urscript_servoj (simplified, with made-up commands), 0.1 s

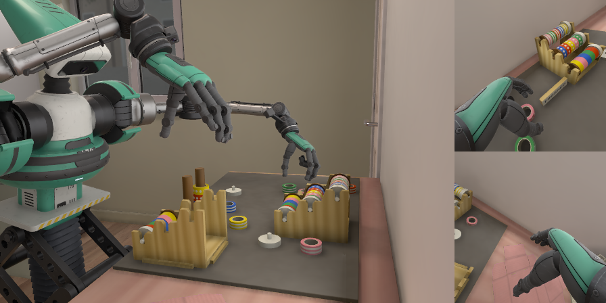R joints 120 50 -82 99 -101 88 -131, 553 -183 1159, 0 0 -100, 100 0 0, 96, tips 15 -12 123, 21 106 124, 4 106 125, -13 107 122, -28 104 102. L joints 95 72 -91 75 118 -54 -14, 578 400 936, -9 -34 -94, -97 24 1, 64, tips 15 -7 124, 24 -86 125, 6 -87 125, -10 -40 66, -21 -39 59. Torso joints 228. Base. Camera 878 -764 1260, -41 89 -20, 91 41 -4
right: servoj([2.0868, 0.8670, -1.4319, 1.7225, -1.7543, 1.5281, -2.2944])
right: rq_move(0)
right: set_thumb([0.015, -0.012, 0.123])
right: set_index([0.021, 0.106, 0.124])
right: set_middle([0.004, 0.106, 0.125])
right: set_ring([-0.013, 0.107, 0.122])
right: set_little([-0.028, 0.104, 0.102])
left: servoj([1.6563, 1.2549, -1.5847, 1.3015, 2.0674, -0.9504, -0.2462])
left: rq_move(84)
left: set_thumb([0.015, -0.007, 0.124])
left: set_index([0.024, -0.086, 0.125])
left: set_middle([0.006, -0.087, 0.125])
left: set_ring([-0.010, -0.040, 0.066])
left: set_little([-0.021, -0.039, 0.059])
set_torso([0.228])
set_base([0.000, 0.000, 0.0000])

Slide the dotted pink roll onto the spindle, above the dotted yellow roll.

left: servoj([1.6237, 1.2075, -1.5914, 1.2132, 2.0247, -0.8768, -0.2121])
left: rq_move(85)
left: set_index([0.024, -0.087, 0.125])
left: set_middle([0.006, -0.086, 0.125])
set_base([0.000, 0.000, -0.0002])
